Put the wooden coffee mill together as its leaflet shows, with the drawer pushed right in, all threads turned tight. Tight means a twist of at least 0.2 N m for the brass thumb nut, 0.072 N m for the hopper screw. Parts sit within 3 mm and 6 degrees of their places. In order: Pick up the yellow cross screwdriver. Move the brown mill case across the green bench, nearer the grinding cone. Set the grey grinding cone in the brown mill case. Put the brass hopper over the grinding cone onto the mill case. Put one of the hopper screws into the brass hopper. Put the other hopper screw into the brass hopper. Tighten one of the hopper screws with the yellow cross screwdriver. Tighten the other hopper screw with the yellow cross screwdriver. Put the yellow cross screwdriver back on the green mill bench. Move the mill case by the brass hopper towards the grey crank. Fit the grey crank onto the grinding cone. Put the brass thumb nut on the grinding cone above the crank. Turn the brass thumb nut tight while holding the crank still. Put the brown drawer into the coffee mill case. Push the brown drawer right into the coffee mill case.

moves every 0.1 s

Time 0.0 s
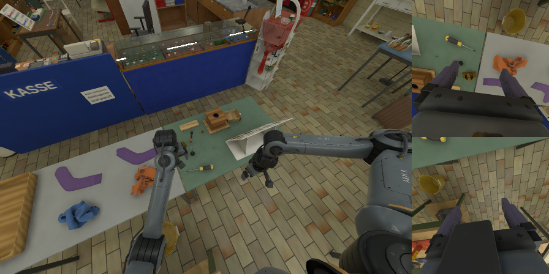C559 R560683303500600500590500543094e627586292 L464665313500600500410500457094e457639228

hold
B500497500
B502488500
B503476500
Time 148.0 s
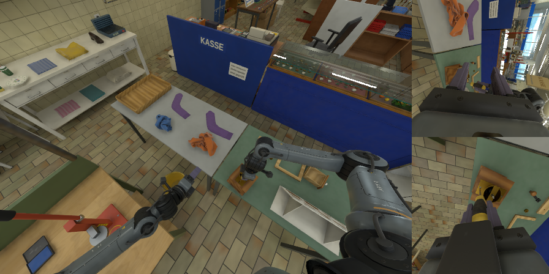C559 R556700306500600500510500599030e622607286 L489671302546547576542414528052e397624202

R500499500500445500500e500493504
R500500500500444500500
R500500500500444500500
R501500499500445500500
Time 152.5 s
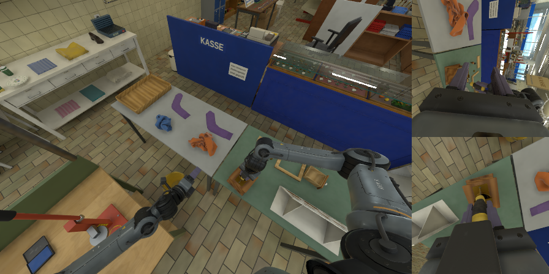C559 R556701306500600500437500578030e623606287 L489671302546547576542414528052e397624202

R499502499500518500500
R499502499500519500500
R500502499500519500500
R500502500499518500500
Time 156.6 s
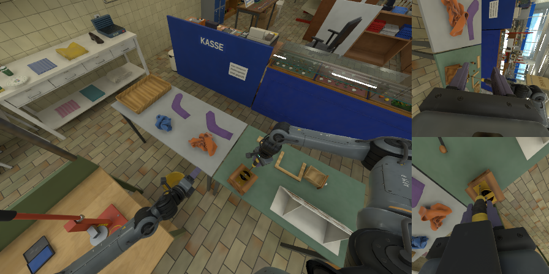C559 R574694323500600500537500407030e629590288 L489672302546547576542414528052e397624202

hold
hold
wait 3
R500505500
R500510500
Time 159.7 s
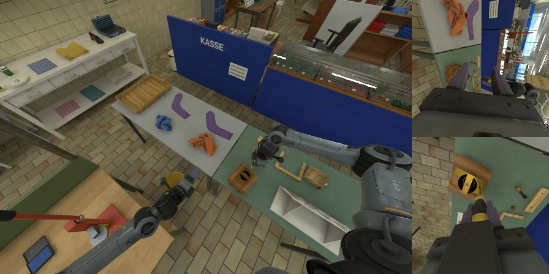C559 R574700324500600499527501596030e628598286 L489671302546547576542414528052e397624202

R500502499500558500500e500502499
R501502499500558500500
R501502499500558500500
R500502499500558500500
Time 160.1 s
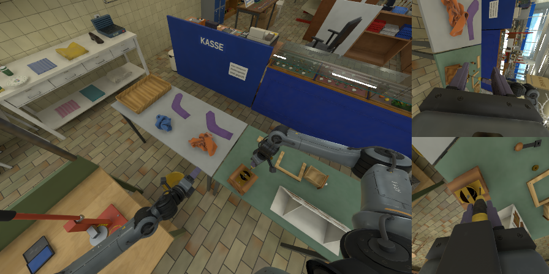C559 R574700324499600500592501539030e628599285 L489671302546547576542414528052e397624202

R500502499500558500500
R500502499500554500500
R500502499500533500500
R500502500500511500500
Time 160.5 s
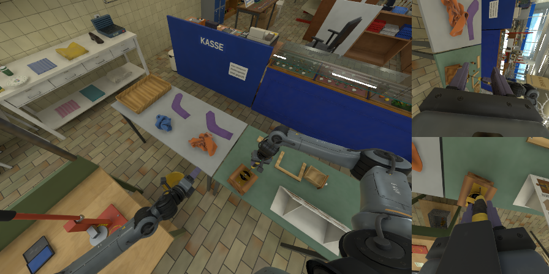C559 R574700324500600500598500479030e629601284 L489671302546547576542414528052e397624202

hold
hold
R500499499
R500496499500496500500
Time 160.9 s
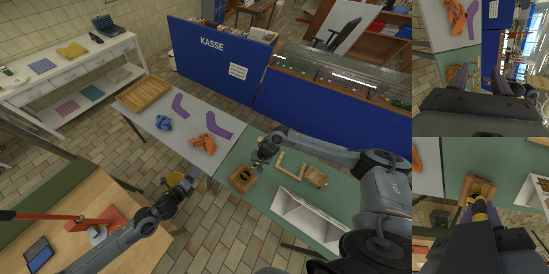C559 R574700324500600500597500478030e629601284 L489671302546547576542414528052e397624202

R500496500500476500500
R500497501500455500500
R499499501500446500500
R500500500500445500500e499494504
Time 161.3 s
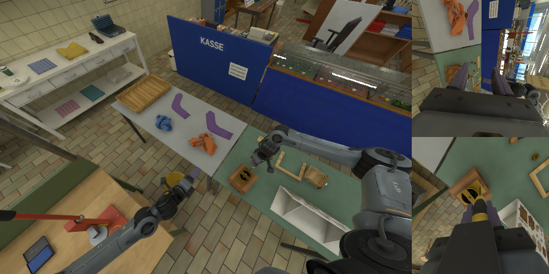C559 R574699324499600500590501544030e629600285 L489671302546547576542414528052e397624202

R500500500500445500500
R500499501500445500500
R499500500500445500500
R499500500501444500500
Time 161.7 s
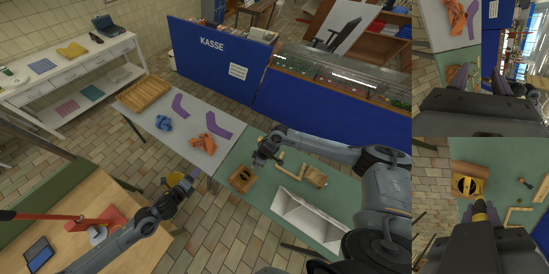C559 R574699324499600500526501597030e628598286 L489671302546547576542414528052e397624202

R499500500501444500500
R500500499500445500500
R500499500500445500500
R500499500500445500500
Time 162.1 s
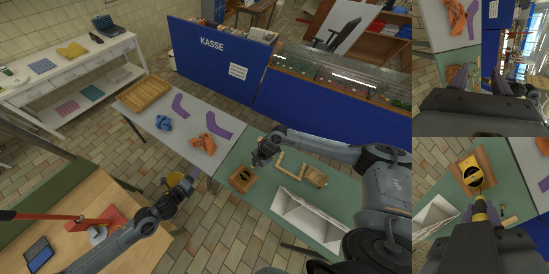C559 R574699324500600500444500583030e628597287 L489671302546547576542414528052e397624202

R500500499500445500500
R500500500501444500500e500494503
R500500500501444500500
R500499500500445500500
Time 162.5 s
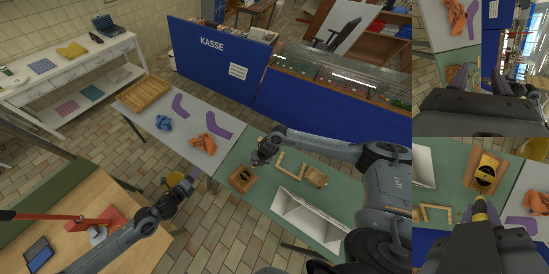C559 R574699323500600500401500512030e628595288 L489671302546547576542414528052e397624202

R500500499500445500500
R501500499500445500500
R501500500500444500500
R500500500500444500500
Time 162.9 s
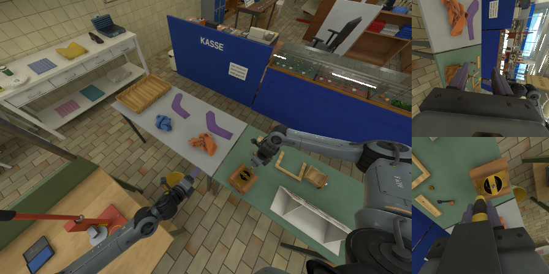C559 R574699323500600500426500433030e628594288 L489671302546547576542414528052e397624202

R500500500500445500500
R501500500500449500500
R501503500500468501500
R500505500500493500500
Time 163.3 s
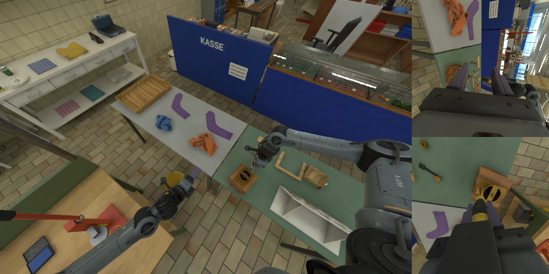C559 R574700323500600500476500403030e628593288 L489671302546547576542414528052e397624202

R500504500500523500500
R499502500499546500500
R499502500500556500500e499501500
R499502499500557500500
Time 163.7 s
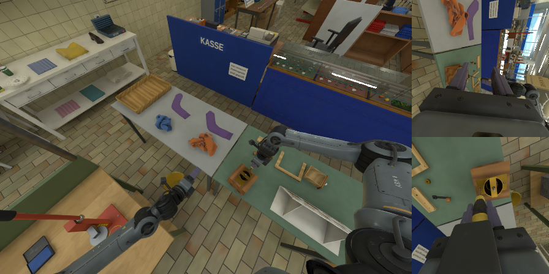C559 R574701323500600500421500439030e628595288 L489672302546547576542414528052e397624202

R500502500500558500500
R499502500500558500500
R499502500500558500500
R500502500500558500500
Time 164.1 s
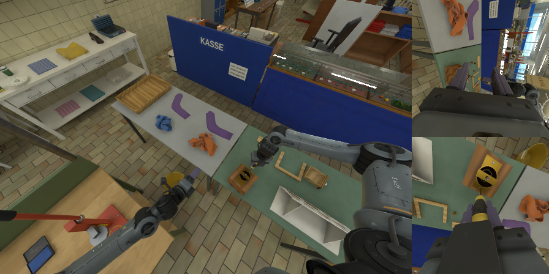C559 R574701324500600500401500512030e628596288 L489672302546547576542414528052e397624202

R500502500500557500500
R500502500500557500500
R500502500500558500500
R500502500500558500500
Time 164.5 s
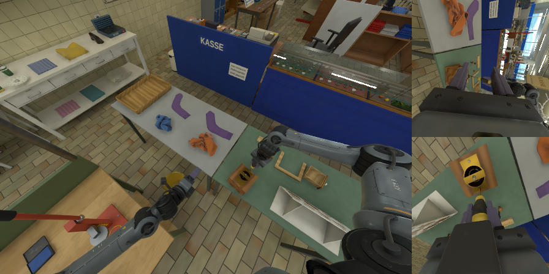C559 R574701324499600500455500589030e628598286 L489672302546547576542414528052e397624202

R500502500500558500500e499502500
R500502500500558500500
R500503500500558500500
R501503499500558500500
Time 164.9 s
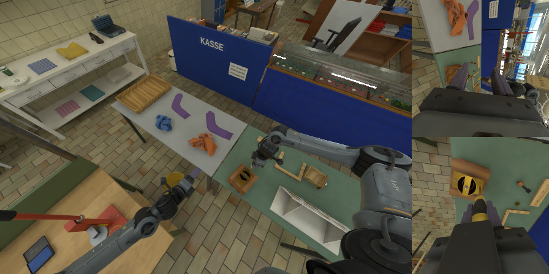C559 R574701324500600500540500592030e628599286 L489672302546547576542414528052e397624202

R501503499500558500500
R501503499500557500500
R500503499499557500500
R500503499499558500500
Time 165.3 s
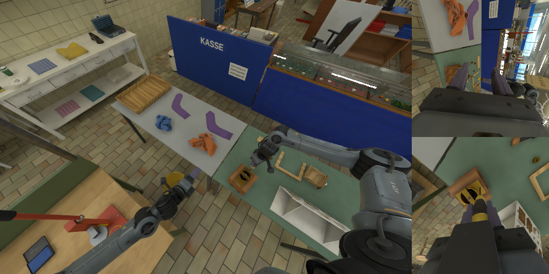C559 R574701324499600500592501538030e628601284 L489672302546547576542414528052e397624202

R500503499500558500500
R500503498500554500500e500502499
R500503499500533500500
R500503499500512500500
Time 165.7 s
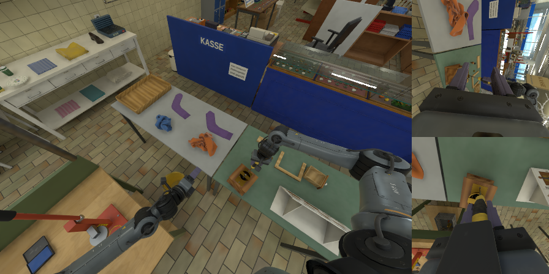C559 R574700324500600500594500467030e628602284 L489672302546547576542414528052e397624202

hold
hold
R500499499
R500496499500496500500
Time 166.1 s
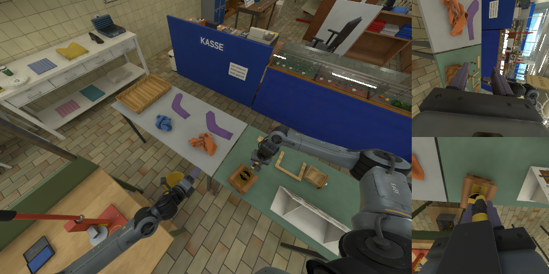C559 R574700323500600500594500467030e629601284 L489672302546547576542414528052e397624202

R500496500500476500500
R500498501500455500500
R500500501500447500500
R499500501500445500500
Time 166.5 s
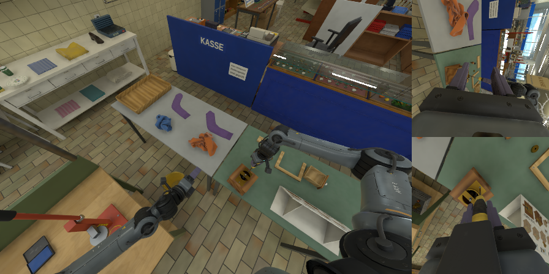C559 R574700324500600500594500533030e629600284 L489671302546547576542414528052e397624202

R499500500500445500500
R499499500500445500500
R500499500500444500500
R500500500500445500500
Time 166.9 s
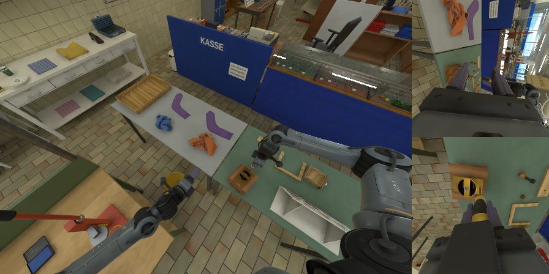C559 R574699324500600500537501593030e628599285 L489672302546547576542414528052e397624202

R500500500500445500500
R500500500501445500500
R500500500501444500500
R500499500500444500500e499494504
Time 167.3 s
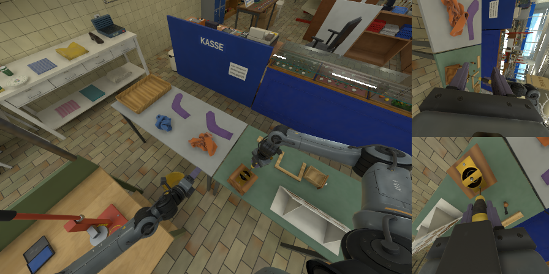C559 R574700324500600500454500589030e628598286 L489672302546547576542414528052e397624202

R500499499500445500500
R500500500500445500500
R500501499500445500500
R499500500500444500500
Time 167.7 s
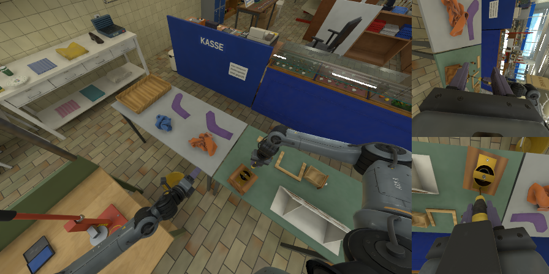C559 R574700323500600500403500523030e628596287 L489671302546547576542414528052e397624202

R500499500500444500500
R500500500500445500500
R501500499500445501500
R501499500500445501500
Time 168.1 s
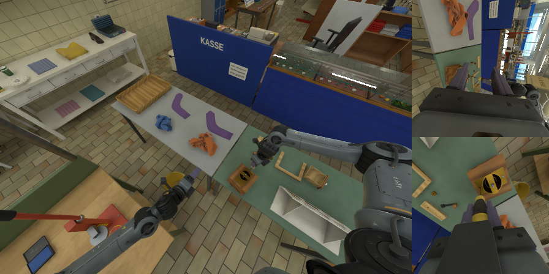C559 R574699323500600500413500451030e628595288 L489671302546547576542414528052e397624202

R501500500500445500500
R500500500500448500500
R500503500500468500500
R500506500500493500500
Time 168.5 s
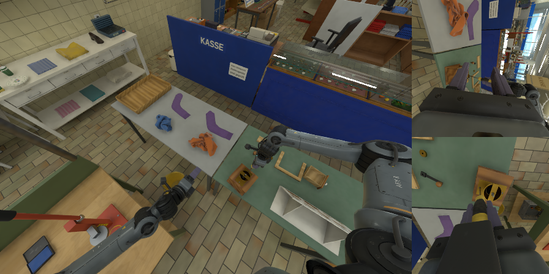C559 R574700323500600500465500406030e628594288 L489671302546547576542414528052e397624202

R500505500500522500500
R500503499500545500500e500500500
R499503499500554500500
R499503499500556500500
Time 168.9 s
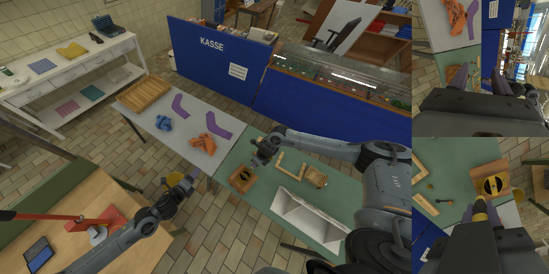C559 R574701324500600499415499447030e628595288 L489672302546547576542414528052e397624202

R499503499500557500500
R499503499500556500500
R499503499500556500500
R500503500500557500500
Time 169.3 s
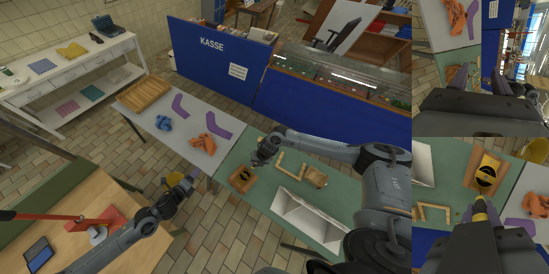C559 R574701324500600500404500529030e628597287 L489672302546547576542414528052e397624202

R500503500500557500500
R500503500500556500500
R500503499500556500500
R500503499500557500500
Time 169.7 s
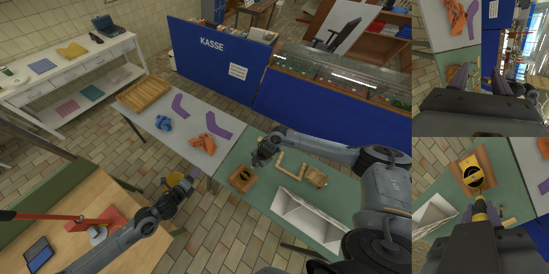C559 R574701324500600500460500592030e628598286 L489672302546547576542414528052e397624202

R500503500500557500500e500502499
R500503500500556500500
R501503499500556500500
R501503499500557500500
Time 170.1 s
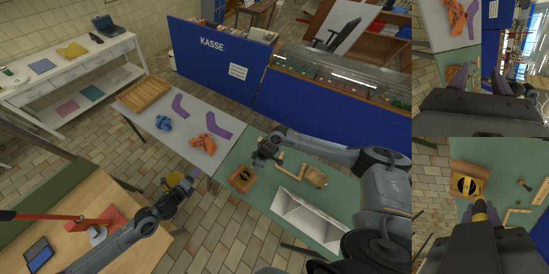C559 R574701324499600500543500590030e628599285 L489672302546547576542414528052e397624202

R501503499500557500500
R500503499500556500500
R500503499500556500500
R500503499499557500500
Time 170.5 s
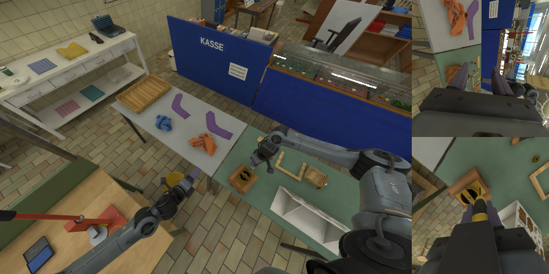C559 R574701324500600500596500527030e628601284 L489672302546547576542414528052e397624202

R500503499500557500500
R500503498500552500500e501502498
R501503499500533500500
hold
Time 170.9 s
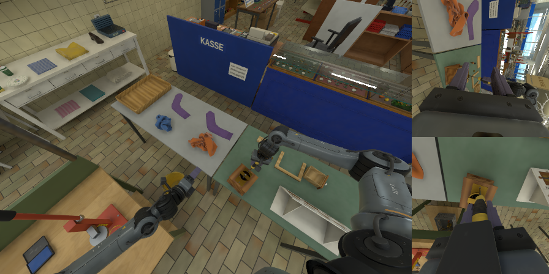C559 R574701324500600500594500467030e628602283 L489671302546547576542414528052e397624202

R500503499
R500503499500501500500
hold
R500500499
R500497499500497500500
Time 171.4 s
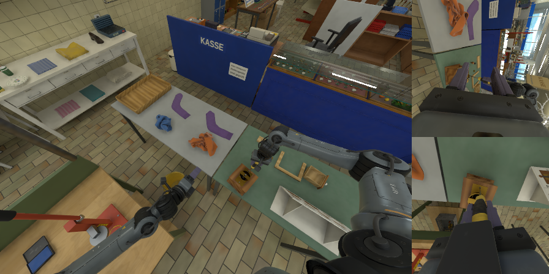C559 R574700324500600500594500467030e628602283 L489671302546547576542414528052e397624202

R500496500500477500500
R500498500500455500500
R500499501500446500500
R500500500500445500500
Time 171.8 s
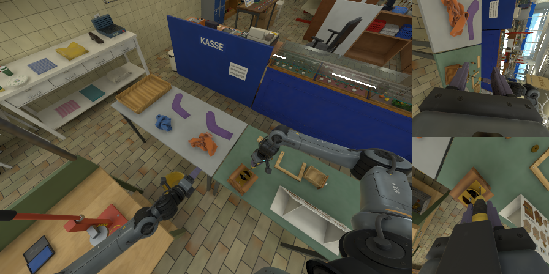C559 R574700324500600500594500533030e629601284 L489671302546547576542414528052e397624202

R499500500500445500500
R499499500500444500500
R499500500500444500500
R500500500500445500500
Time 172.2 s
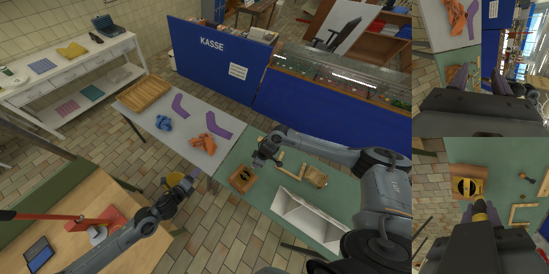C559 R574700324500600500537501593030e628600285 L489671302546547576542414528052e397624202

R500500500500445500500
R500499500501444500500
R500499500501444500500e500493503
R500500500500445500500
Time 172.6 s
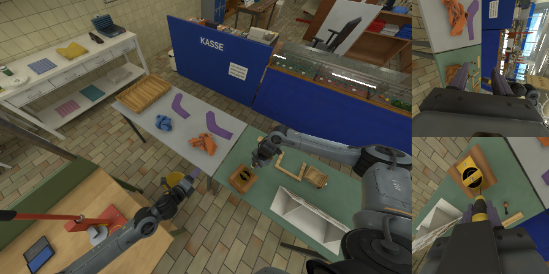C559 R574700323500600500454500589030e628598286 L489672302546547576542414528052e397624202

R500500500500445500500
R500500499500445500500
R500500500500445500500
R500500500500444500500
